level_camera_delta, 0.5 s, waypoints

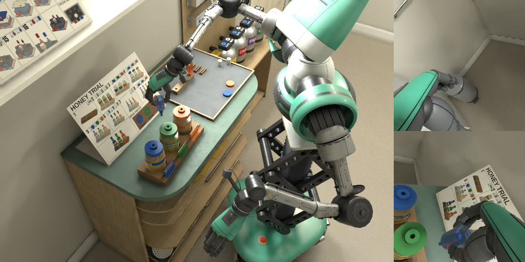R -152 1041 1091, 0 100 0, -97 0 -24, 28, tips 15 25 124, 23 68 125, 5 68 125, -11 42 56, -22 42 51. L 71 1113 550, 1 100 -1, 79 0 61, 96, tips 15 12 123, 21 -106 124, 4 -106 125, -12 -107 122, -28 -104 102. Base. Camera 2083, 0 74 67, 100 1 0

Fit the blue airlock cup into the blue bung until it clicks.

R483480378499486501485t502521494i499490497m500490497r500500500l501499501 L500500500 B500500500
